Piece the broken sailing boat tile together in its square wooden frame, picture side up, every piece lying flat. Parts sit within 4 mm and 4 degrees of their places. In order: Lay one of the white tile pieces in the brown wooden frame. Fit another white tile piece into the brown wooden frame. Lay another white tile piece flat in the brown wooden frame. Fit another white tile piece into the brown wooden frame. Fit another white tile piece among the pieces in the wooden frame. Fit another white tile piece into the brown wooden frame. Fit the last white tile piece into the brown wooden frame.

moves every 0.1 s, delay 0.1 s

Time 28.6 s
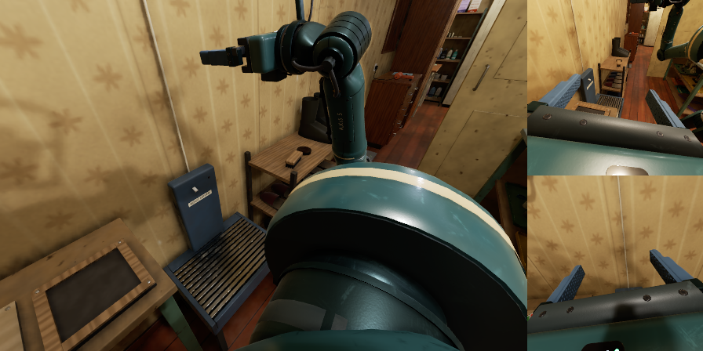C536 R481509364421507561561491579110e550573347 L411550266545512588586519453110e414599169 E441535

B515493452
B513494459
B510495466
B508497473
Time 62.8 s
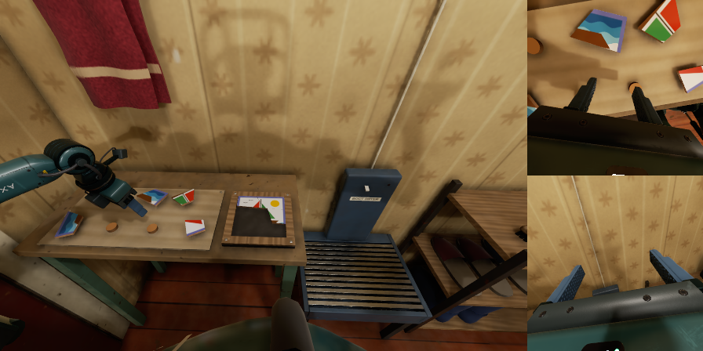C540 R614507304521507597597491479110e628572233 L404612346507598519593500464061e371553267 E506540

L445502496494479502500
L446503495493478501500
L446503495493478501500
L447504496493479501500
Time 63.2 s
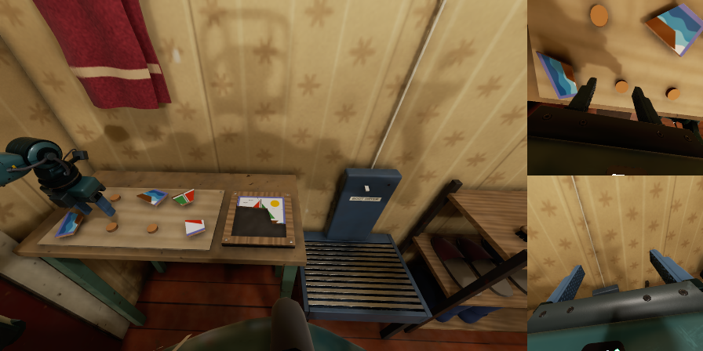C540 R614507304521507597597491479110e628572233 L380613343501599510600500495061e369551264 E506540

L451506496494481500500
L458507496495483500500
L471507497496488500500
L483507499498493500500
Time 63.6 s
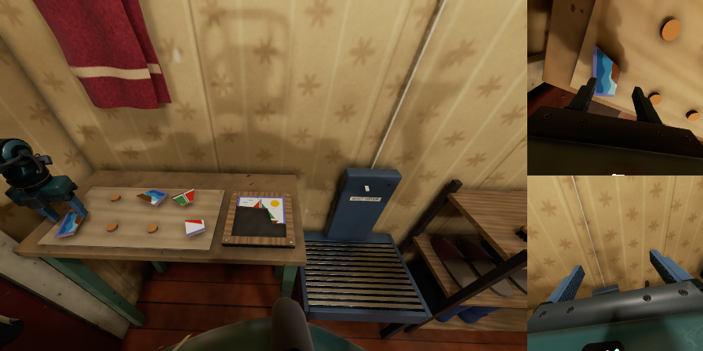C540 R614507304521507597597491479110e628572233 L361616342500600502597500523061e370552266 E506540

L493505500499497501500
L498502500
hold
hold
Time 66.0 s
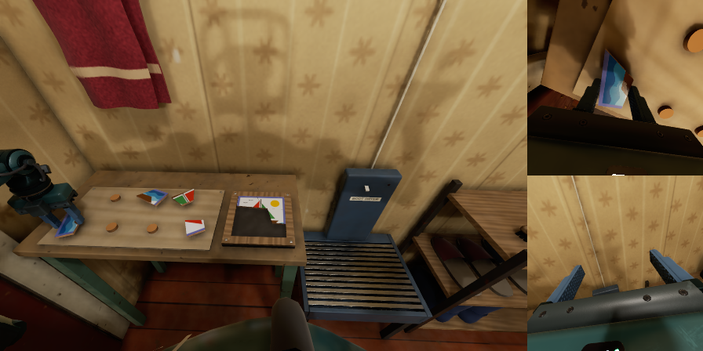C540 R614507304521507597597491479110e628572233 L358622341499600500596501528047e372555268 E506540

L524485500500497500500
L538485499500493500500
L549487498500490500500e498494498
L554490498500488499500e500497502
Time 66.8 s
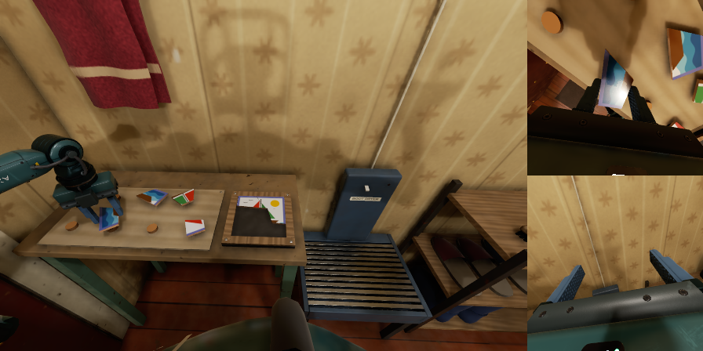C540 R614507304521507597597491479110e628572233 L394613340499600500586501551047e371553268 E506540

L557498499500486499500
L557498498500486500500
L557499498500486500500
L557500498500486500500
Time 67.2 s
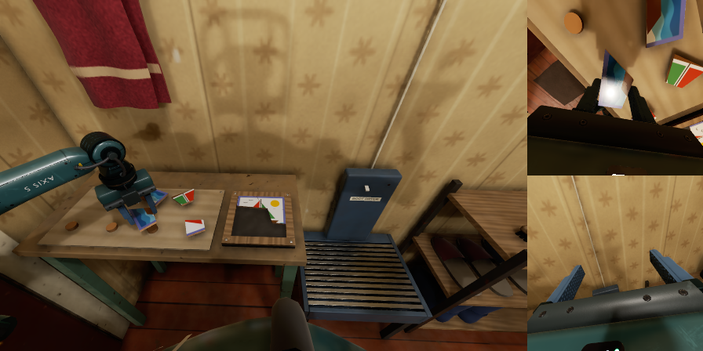C540 R614507304521507597597491479110e628572233 L419612340499600501574500567047e376558276 E506540

L556500499499485500500
L557500499499485499500
L557501498500486499500
L557502498500486500500
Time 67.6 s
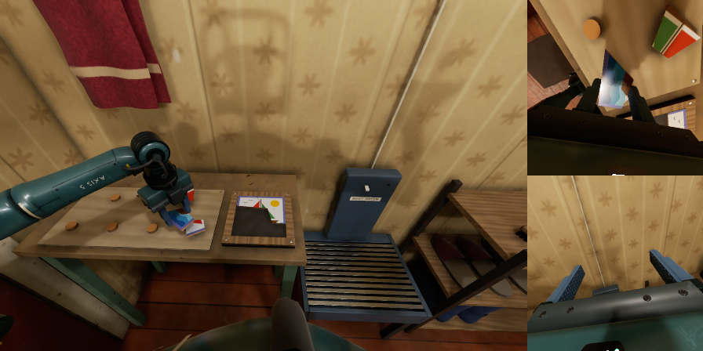C540 R614507304521507597597491479110e628572233 L443612340499600500558500582047e386565288 E506540

L556502498500485500500
L556502499500485500500
L557503499500485500500
L557505498500486500500
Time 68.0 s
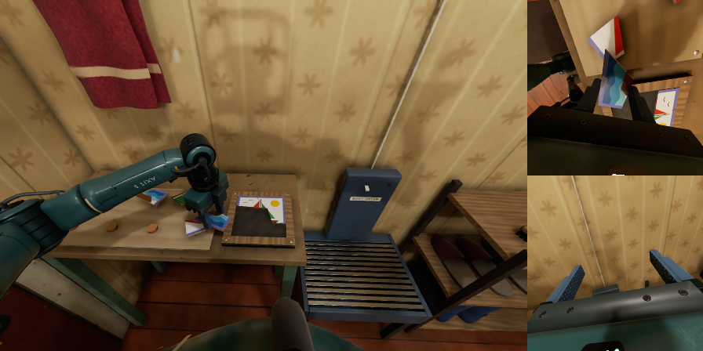C540 R614507304521507597597491479110e628572233 L465613339499600500542500591047e402571299 E506540

L557506498500486499500
L555506499500485500500
L552507499500486500500
L546509499500488500500
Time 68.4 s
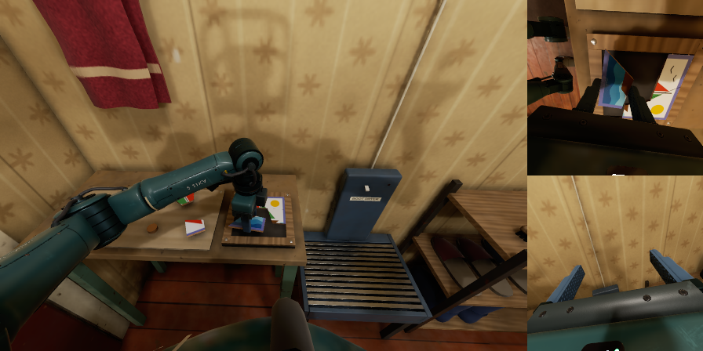C540 R614507304521507597597491479110e628572233 L492616338499600500518500598047e423575307 E506540

L532510499501492499500
L518509499501495499500
L508505499
hold
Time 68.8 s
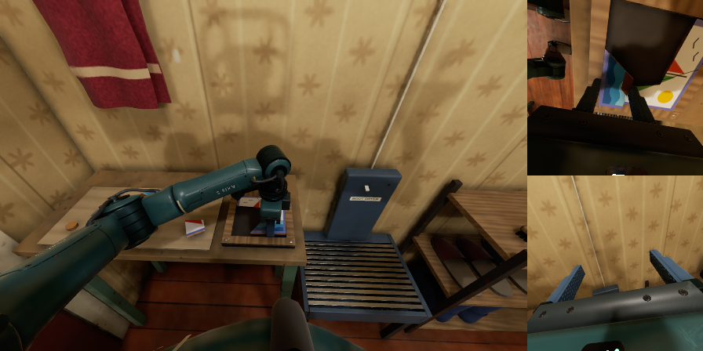C540 R614507304521507597597491479110e628572233 L504620338499600501507499600047e436577309 E506540

hold
hold
L499503500500500501500
L499505501501500501500
L499507500
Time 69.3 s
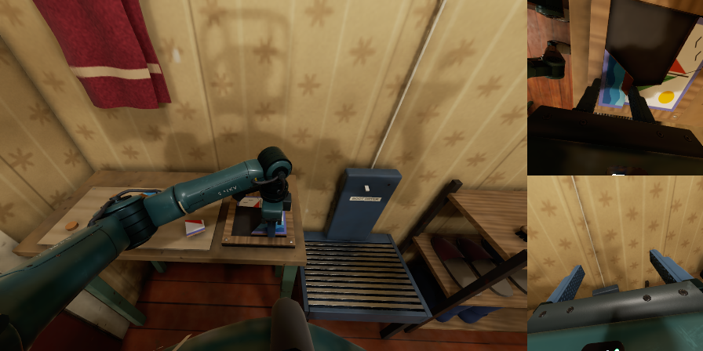C540 R614507304521507597597491479110e628572233 L504620338499600501507499600047e436578309 E506540

L499508500
L500505499
L501502499
hold
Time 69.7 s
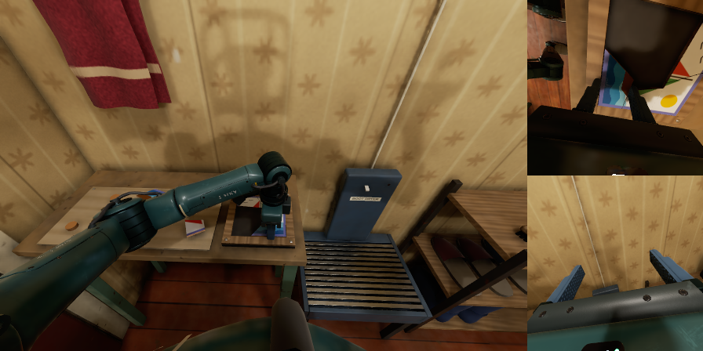C540 R614507304521507597597491479110e628572233 L504623338499600502508499600047e436579308 E506540

L501500499
hold
hold
L500500500500500500510
L500500500500500500503
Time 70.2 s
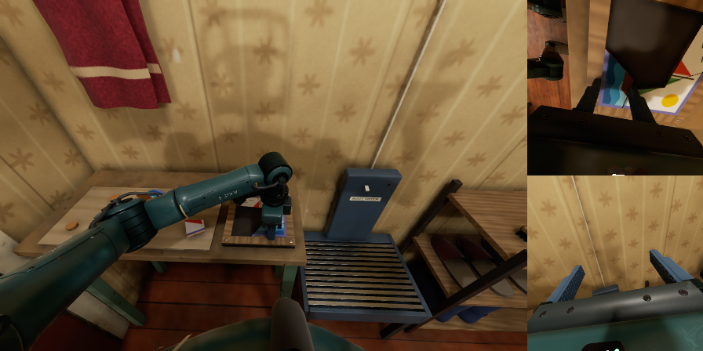C540 R614507304521507597597491479110e628572233 L504623338499600502507499600047e436579308 E506540

hold
hold
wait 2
L498494501500501500515
L493488503500503500500
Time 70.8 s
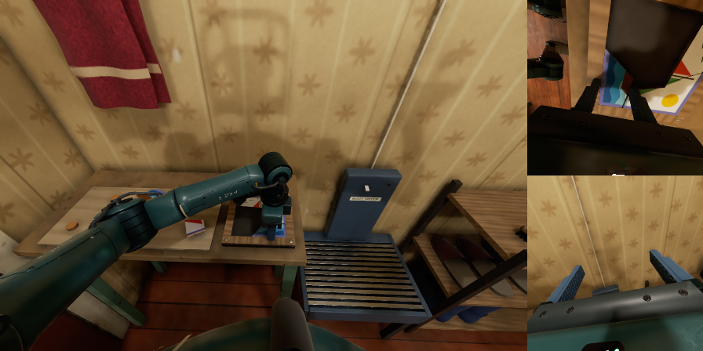C540 R614507304521507597597491479110e628572233 L504623338499600502508499600050e436579308 E506540

L482484508500512500500
L472483512500522500500
L467485515500529499500
L466490515500532499500
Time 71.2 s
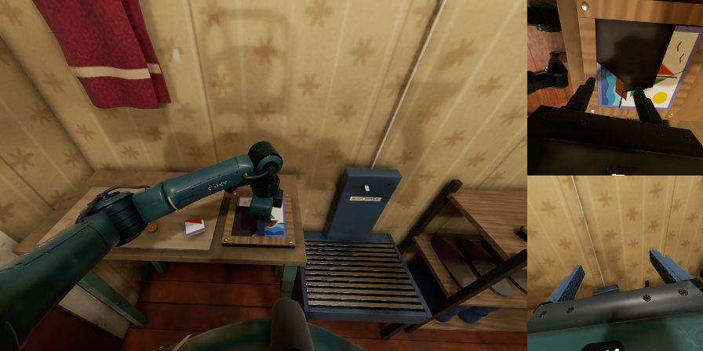C540 R614507304521507597597491479110e628572233 L497617341499600502525499597065e430575309 E506540

L466493515500534500500
L468494514500534500500
L468495514500534500500
L467497513500534500500
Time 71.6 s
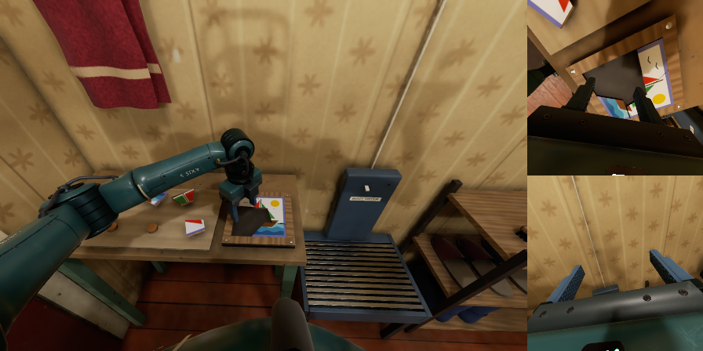C540 R614507304521507597597491479110e628572233 L483613347500600501567499574065e419569309 E506540

L468498513500534500500
L469498514500533500500
L468499514500533500500
L468499514500534500500
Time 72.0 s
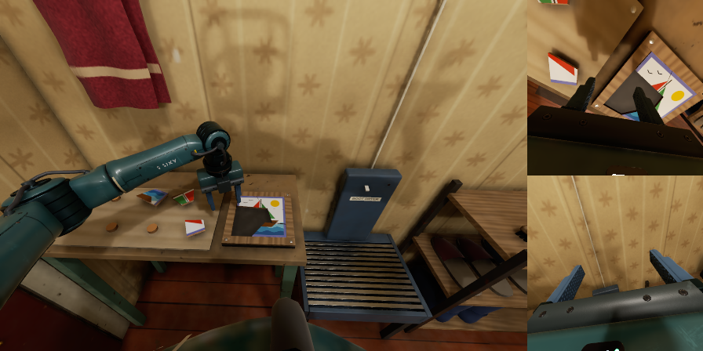C540 R614507304521507597597491479110e628572233 L469612353500600500594500533065e410565307 E506540

L469500514500534500500
L469501513500534500500
L469502513501534500500
L469502514501534500500
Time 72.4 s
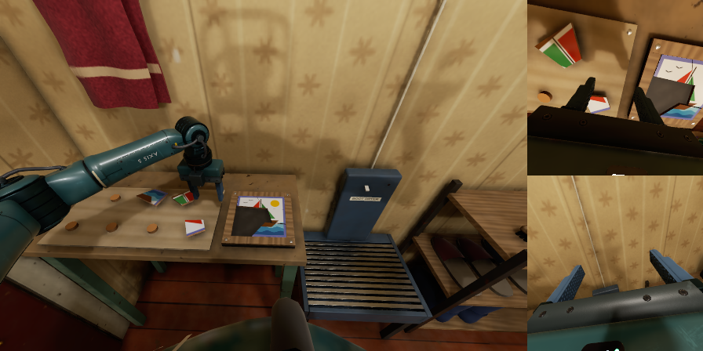C540 R614507304521507597597491479110e628572233 L455612358500600499599500483065e404562304 E506540

L469503513500534500500
L470504513500533501500
L472506512501531501500
L474507511501528500500
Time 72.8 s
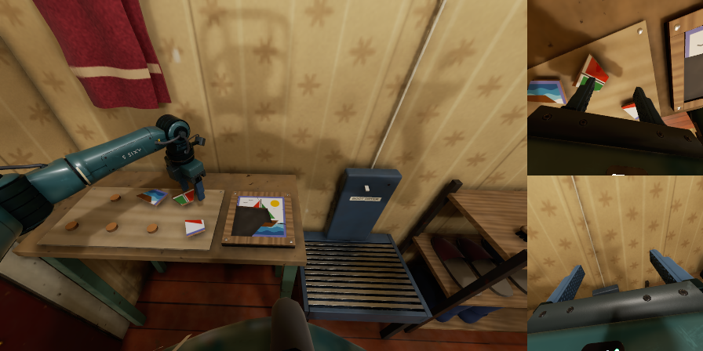C540 R614507304521507597597491479110e628572233 L442613364499600500579500438065e400560302 E506540

L481508508500521500500
L490508505500513500500
L496505502
hold
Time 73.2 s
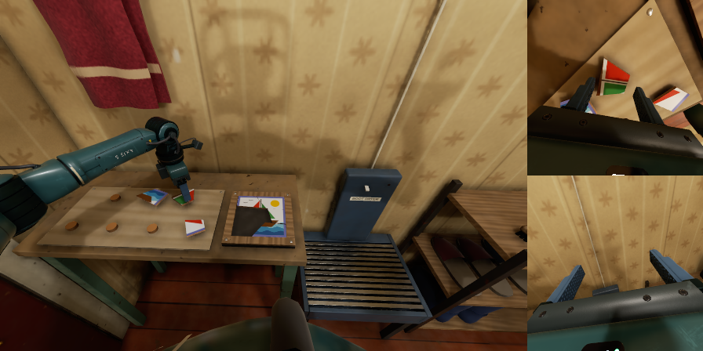C540 R614507304521507597597491479110e628572233 L434616368499600500556500417065e399559301 E506540

hold
hold
L500502500
L500505500
L500509500
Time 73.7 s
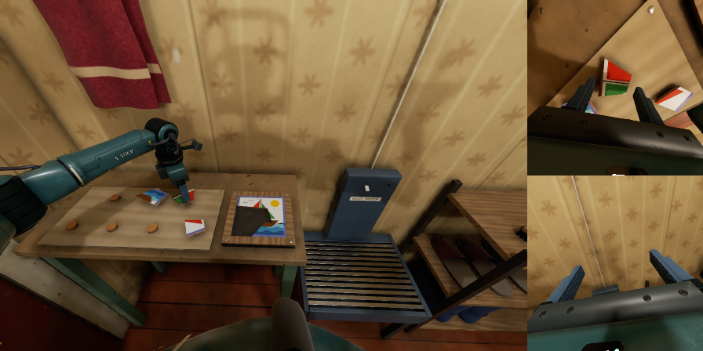C540 R614507304521507597597491479110e628572233 L433617368499600500555501416065e398560301 E506540

L500512500
L500511500
L500507500
L500503500
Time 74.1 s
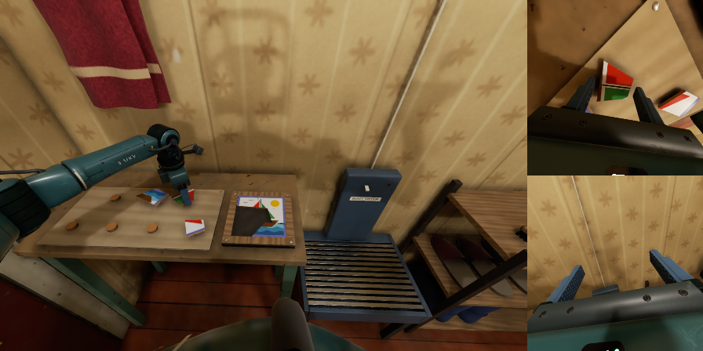C540 R614507304521507597597491479110e628572233 L433621368499600500555501416065e399561301 E506540

hold
hold
L500500500500500500480
hold
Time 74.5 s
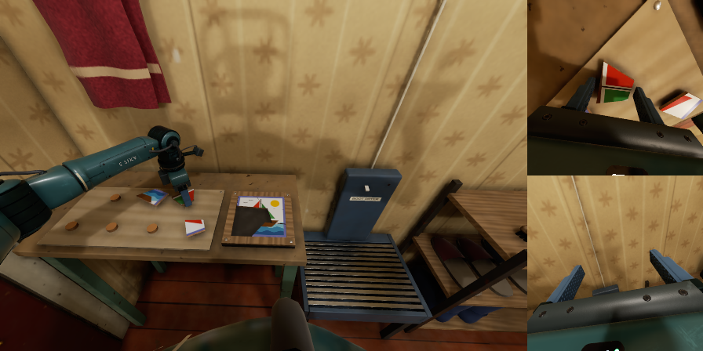C540 R614507304521507597597491479110e628572233 L433622368499600500555501416064e399562301 E506540

hold
hold
hold
L500500500500500500493
L500500500500500500504
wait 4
L502494499500499500500
L506488498500497500500
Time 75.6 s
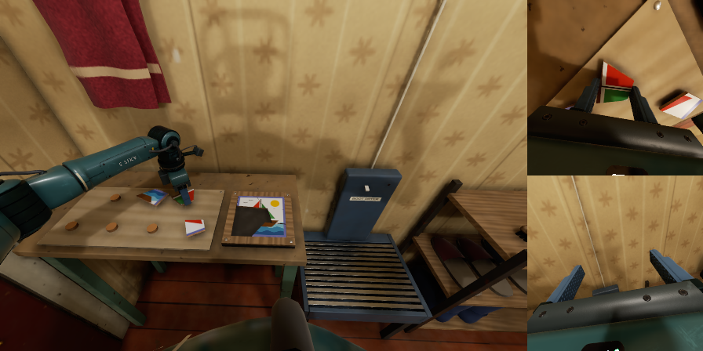C540 R614507304521507597597491479110e628572233 L433622368499600500555501416051e399562301 E506540

L515483496500488500500
L524482494500478500500
L530485493500472500500
L530490492499469500500
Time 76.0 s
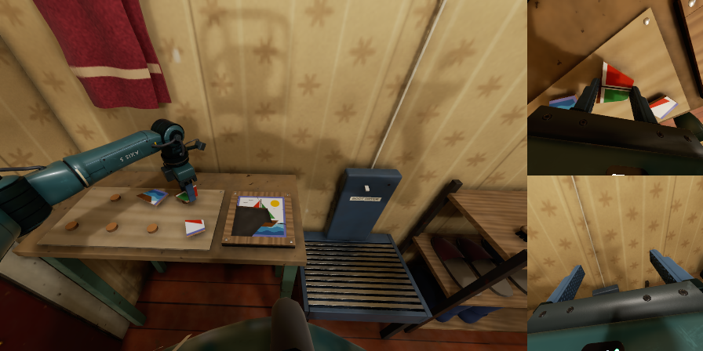C540 R614507304521507597597491479110e628572233 L439616366499600500569501427051e400560302 E506540

L530494492499467500500
L529496492499466500500
L529497492500467499500
L528498493500467500500
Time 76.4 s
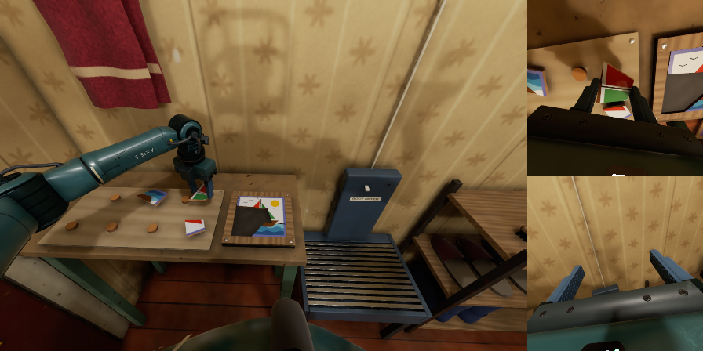C540 R614507304521507597597491479110e628572233 L452613363499600500594501467051e405561305 E506540

L528499493500467500500
L529500493500467500500
L528501493500467500500
L528501492500466500500
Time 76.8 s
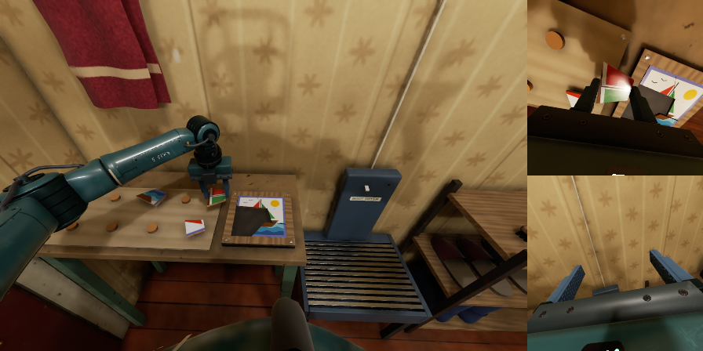C540 R614507304521507597597491479110e628572233 L465612360500600500599500515051e411563307 E506540

L527502492500466500500
L527502493500467500500
L527503493500467500500
L527504493500467500500
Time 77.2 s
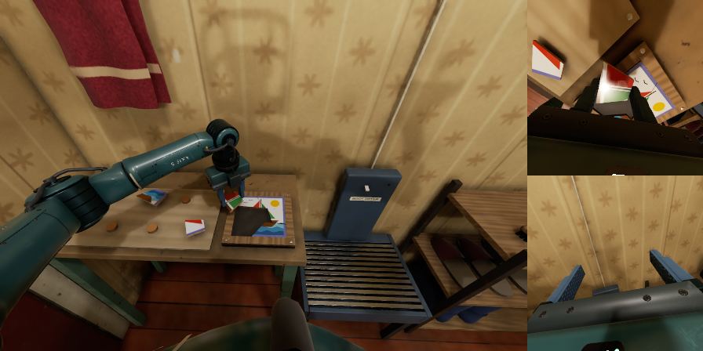C540 R614507304521507597597491479110e628572233 L477613357500600501580500560051e418566309 E506540

L527506493499467500500
L527507493500467500500
L525508493500469500500
L522509494500472500500
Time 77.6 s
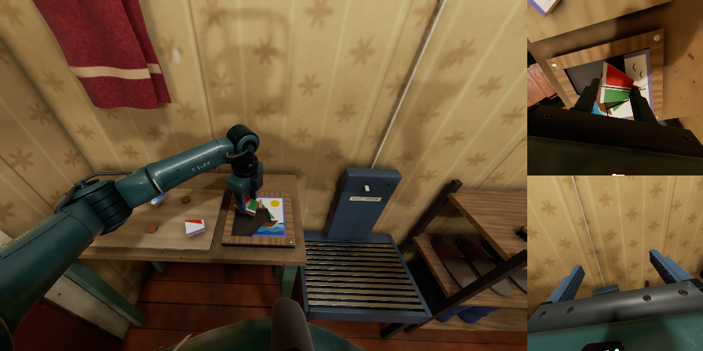C540 R614507304521507597597491479110e628572233 L488615354500600501542499591051e427570311 E506540

L516510496500480500500
L509510498500489500500
L504506499500495500500
hold
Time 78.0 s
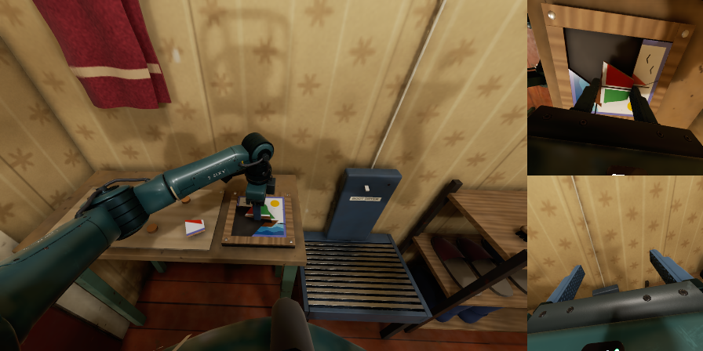C540 R614507304521507597597491479110e628572233 L495619352499600501513499599051e433573310 E506540

hold
hold
L499502500
L499505500
L499507500
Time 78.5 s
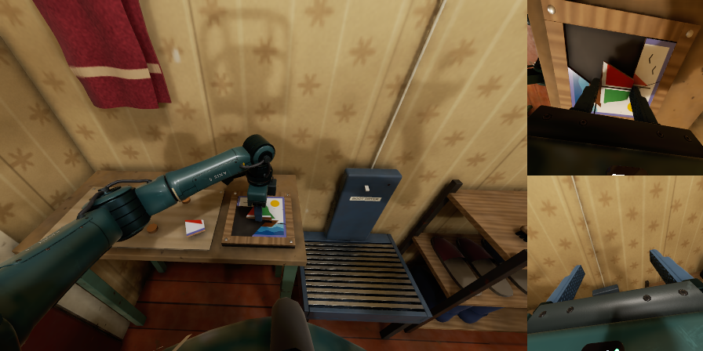C540 R614507304521507597597491479110e628572233 L496620352499600501511499599051e433574310 E506540

L500507500
L501504500
L502501501
L502500501
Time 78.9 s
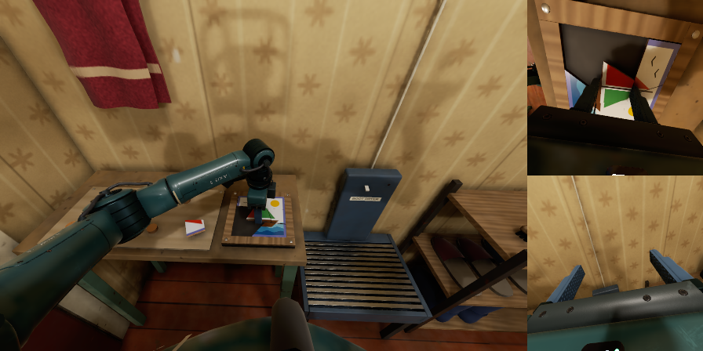C540 R614507304521507597597491479110e628572233 L496623352499600501512499599051e433575310 E506540

hold
hold
L500500500500500500510
L500500500500500500503
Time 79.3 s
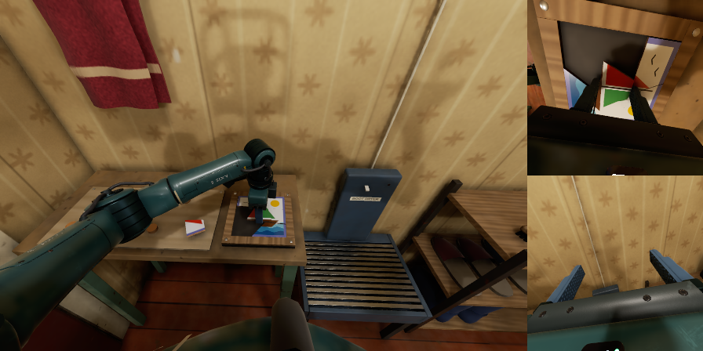C540 R614507304521507597597491479110e628572233 L496623352499600501511499599051e434575310 E506540

hold
hold
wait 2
L497495500500500500514
L493489501
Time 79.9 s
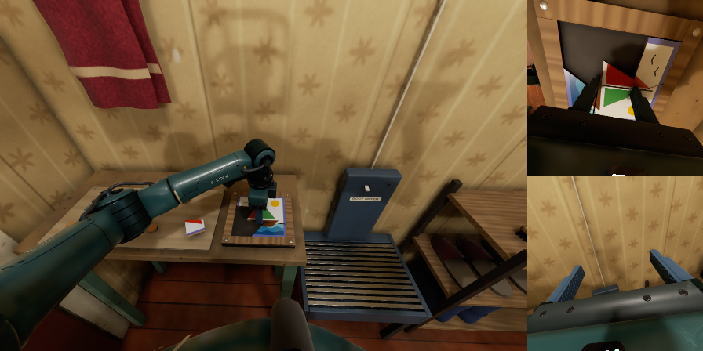C540 R614507304521507597597491479110e628572233 L496623352499600501511499599054e434575310 E506540

L481484504501501503500
L467483507501503506500
L456485509501504508500
L449488510501505510500
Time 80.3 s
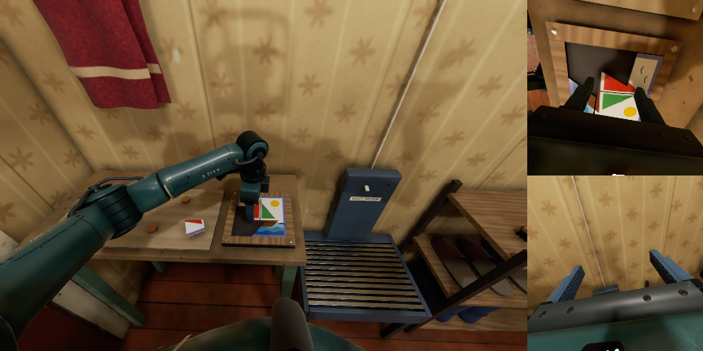C540 R614507304521507597597491479110e628572233 L488617353495600502513498599068e428571311 E506540

L446492510502505512500
L445493511502505512500
L445495511502505512500
L446496511503506512500
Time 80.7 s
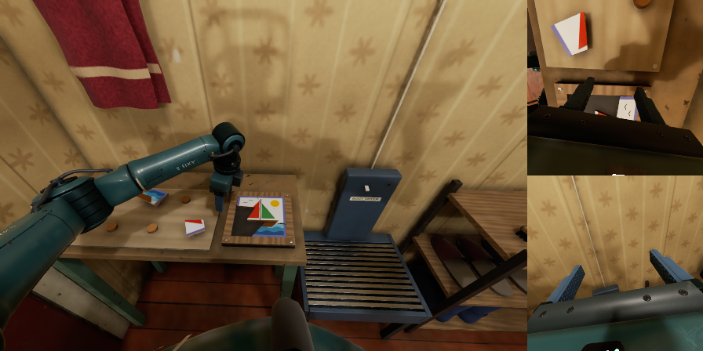C540 R614507304521507597597491479110e628572233 L465613358480598506521499598068e417566309 E506540

L446498511503506513500
L446498512503505513500
L445499512504505512500
L446500512504506512500
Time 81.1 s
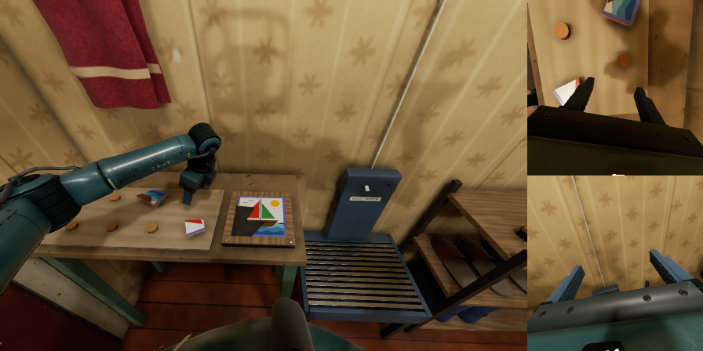C540 R614507304521507597597491479110e628572233 L442611363463592512529500596068e407562306 E506540

L446501512504506513500
L447502512505505512500
L451505510505505511500
L458507509504505510500
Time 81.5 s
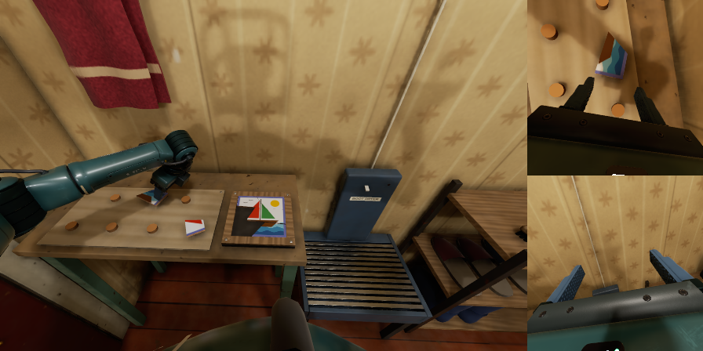C540 R614507304521507597597491479110e628572233 L419612368448583521537500593068e397560300 E506540

L472508507503503507500
L484508503
L494505501501501501500
hold
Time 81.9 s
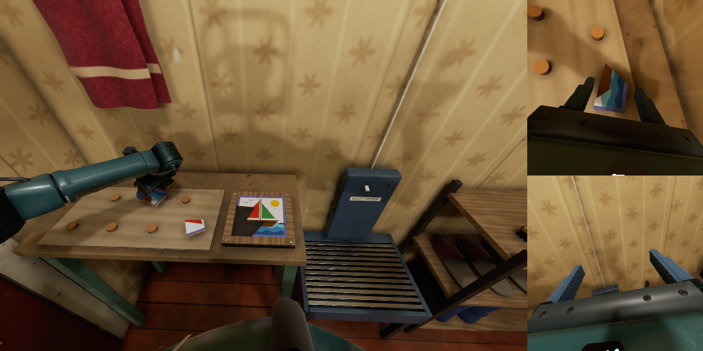C540 R614507304521507597597491479110e628572233 L406614370441576526541500591068e393560297 E506540

hold
hold
L500504501
L500509501
L501512500
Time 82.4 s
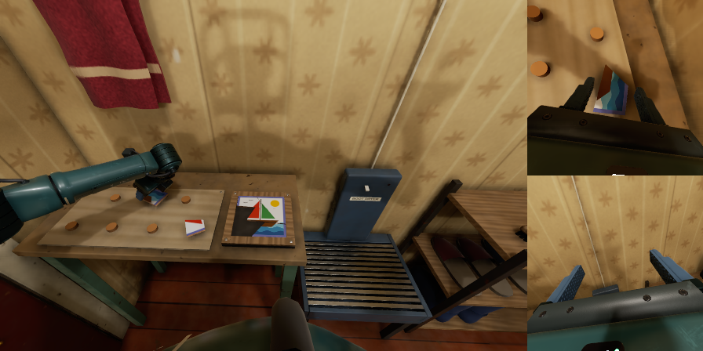C540 R614507304521507597597491479110e628572233 L405616371441576527542500591068e393561297 E506540

L501511500
L500507500
hold
hold
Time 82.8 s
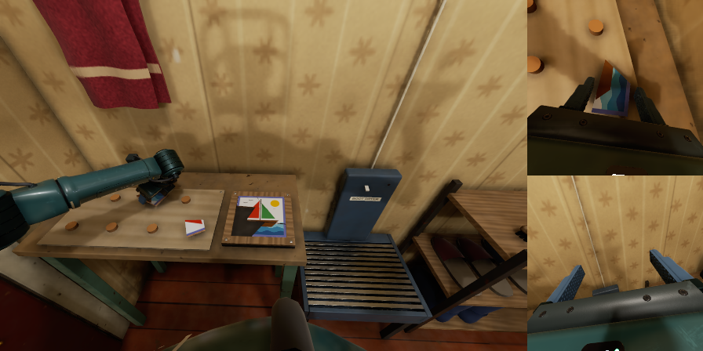C540 R614507304521507597597491479110e628572233 L405620371441576527542500591068e394562297 E506540

hold
L500500500500499500480
hold
hold
hold
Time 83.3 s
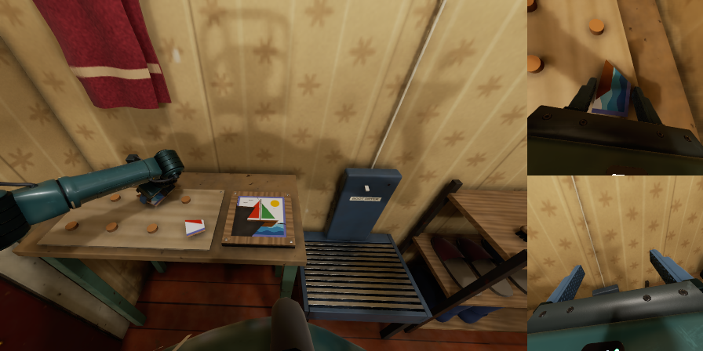C540 R614507304521507597597491479110e628572233 L405620371441576527541500591056e394562297 E506540

hold
hold
L500500500500500500493
L500500500500500500504
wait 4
L502494499500501500500
L506488498500503500500
L515484496500511500500e492491496
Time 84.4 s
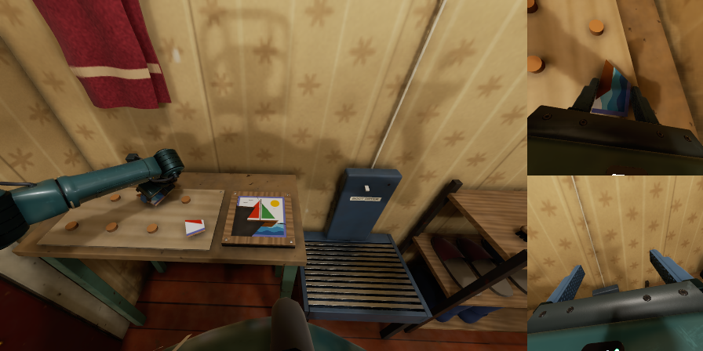C540 R614507304521507597597491479110e628572233 L406619370441576527542500591054e394562297 E506540

L525483494500520500500e488488493
L531486492500526499500
L534490492500530499500
L534493492500531500500
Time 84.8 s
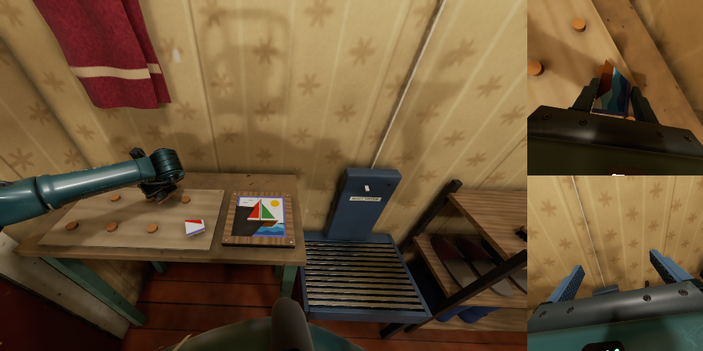C540 R614507304521507597597491479110e628572233 L417613368453576544568499574054e389558294 E506540

L534495492500531500500
L533497491500532500500
L533498490500532499500
L533498490499531499500
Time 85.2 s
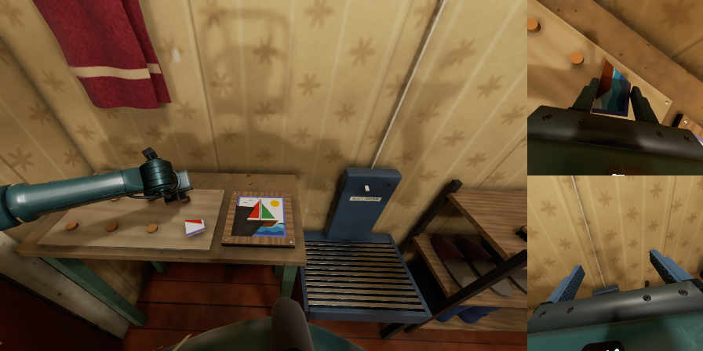C540 R614507304521507597597491479110e628572233 L431611364477576561594500535054e384556289 E506540

L534498490499531500500e492493492
L533499489500532500500e492491492
L533500488500532499500
L532500488500531499500
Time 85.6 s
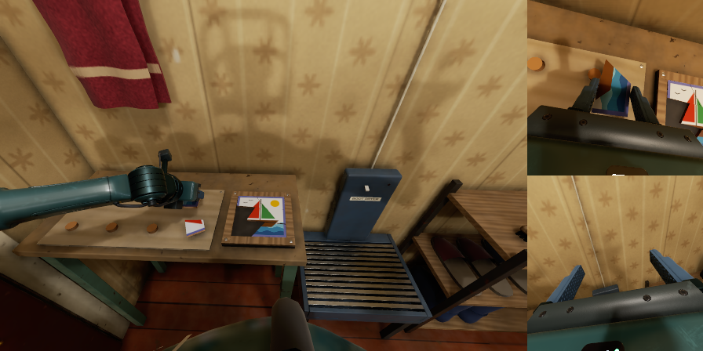C540 R614507304521507597597491479110e628572233 L444610360503577564600501494054e380554285 E506540

L532500488500531500500
L532501487500532500500
L531502486500532500500
L531502486500532500500
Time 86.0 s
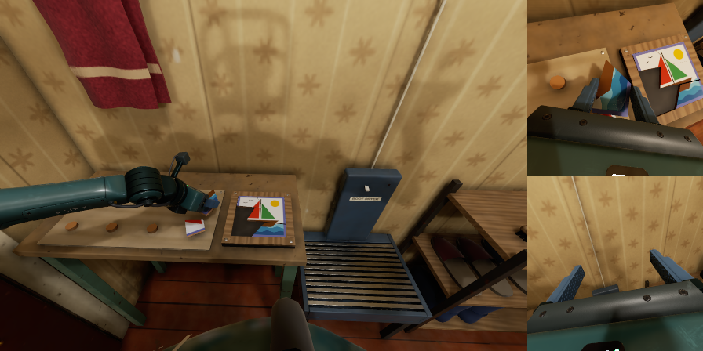C540 R614507304521507597597491479110e628572233 L460611354535577553583500445054e379552284 E506540

L531502486501532500500e507494511
L530503485501532499500
L529504485500531500500
L529506484500531500500
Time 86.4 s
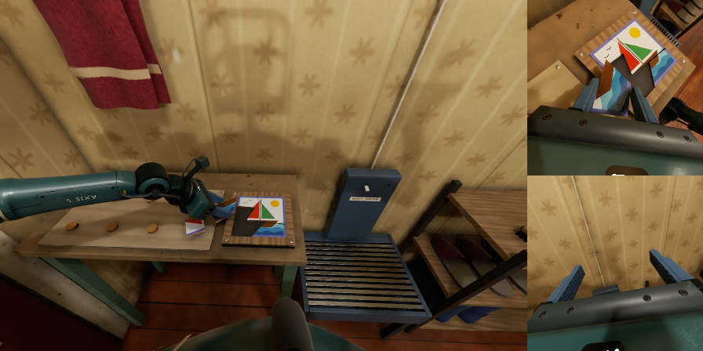C540 R614507304521507597597491479110e628572233 L473613348555577531549500413054e382551288 E506540

L528506484500532500500
L525507485500530500500
L522508487501526500500
L516510490501518500500
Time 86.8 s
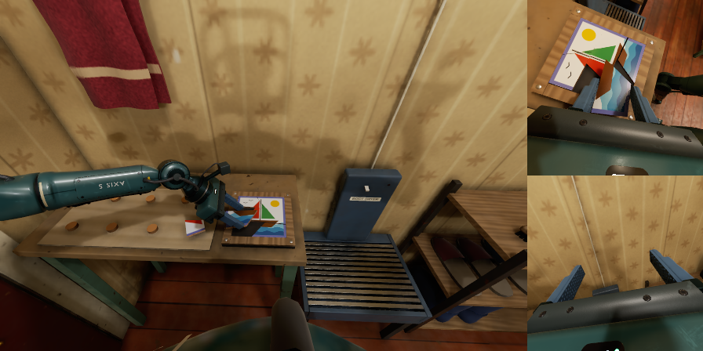C540 R614507304521507597597491479110e628572233 L484616341563578504507500400054e390554295 E506540

L509508494500511499500
L503505498
L501502500500501500500
L500500500
